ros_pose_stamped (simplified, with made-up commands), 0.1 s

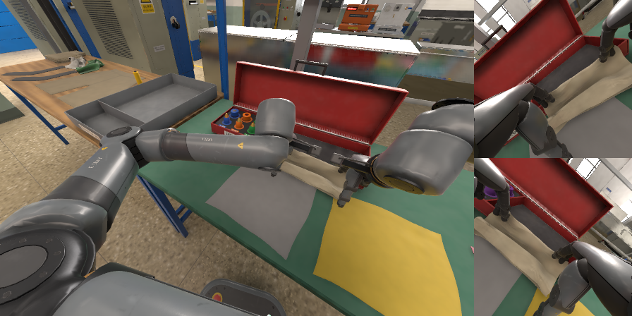R 437 -202 59, 0 0 -100, 96 -29 0, 96, tips 17 -12 122, 29 106 123, 6 107 124, -13 40 67. L 494 -29 56, 0 0 -100, -96 28 0, 96, tips 17 12 122, 29 -101 125, 6 -100 124, -13 -40 66. Base. Head 14 46. Camera 122 22 419, 68 17 -71, 25 -97 0
right_pose: {position: {x: 0.4368, y: -0.2020, z: 0.0590}, orientation: {x: -0.802, y: -0.597, z: -0.001, w: 0.001}}
right_gripper: {position: 0.0960}
right_thumb: {thumb_x: 0.0167, thumb_y: -0.0125, thumb_z: 0.1216}
right_index: {index_x: 0.0291, index_y: 0.1062, index_z: 0.1234}
right_middle: {middle_x: 0.0056, middle_y: 0.1072, middle_z: 0.1242}
right_ring: {ring_x: -0.0131, ring_y: 0.0398, ring_z: 0.0671}
left_pose: {position: {x: 0.4944, y: -0.0292, z: 0.0563}, orientation: {x: 0.602, y: -0.798, z: -0.001, w: 0.001}}
left_gripper: {position: 0.0960}
left_thumb: {thumb_x: 0.0166, thumb_y: 0.0124, thumb_z: 0.1218}
left_index: {index_x: 0.0285, index_y: -0.1007, index_z: 0.1251}
left_middle: {middle_x: 0.0056, middle_y: -0.1003, middle_z: 0.1240}
left_ring: {ring_x: -0.0131, ring_y: -0.0402, ring_z: 0.0664}
base: {forward: 0.0000, left: 0.0000, turn_left: 0.000}
head: {pan: 0.249, tilt: 0.798}

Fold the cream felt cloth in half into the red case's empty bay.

right_pose: {position: {x: 0.4426, y: -0.2042, z: 0.0659}, orientation: {x: -0.802, y: -0.597, z: 0.000, w: 0.003}}
right_thumb: {thumb_x: 0.0169, thumb_y: -0.0126, thumb_z: 0.1216}
right_index: {index_x: 0.0296, index_y: 0.1100, index_z: 0.1218}
right_middle: {middle_x: 0.0056, middle_y: 0.1187, middle_z: 0.1207}
right_ring: {ring_x: -0.0132, ring_y: 0.0403, ring_z: 0.0671}
left_pose: {position: {x: 0.5050, y: -0.0307, z: 0.0625}, orientation: {x: 0.603, y: -0.798, z: -0.003, w: 0.003}}
left_thumb: {thumb_x: 0.0169, thumb_y: 0.0125, thumb_z: 0.1218}
left_index: {index_x: 0.0305, index_y: -0.1190, index_z: 0.1172}
left_middle: {middle_x: 0.0056, middle_y: -0.1340, middle_z: 0.1124}
left_ring: {ring_x: -0.0133, ring_y: -0.0406, ring_z: 0.0659}
base: {forward: 0.0005, left: 0.0000, turn_left: -0.001}
